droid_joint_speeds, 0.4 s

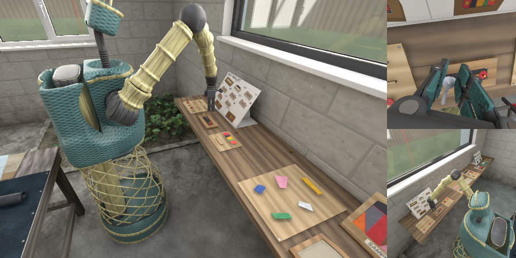R joints 140 4 26 109 142 44 78, 678 -50 90, -1 -11 -99, -49 -87 10, 23. Torso joints 598. Base. Camera 32 -1070 733, 36 74 -57, 90 -44 1

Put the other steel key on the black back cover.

[0.18, -0.22, -0.27, 0.20, -0.01, 0.03, 1.55, 0.84, -0.001, 0.000, 0.000, 0.000]
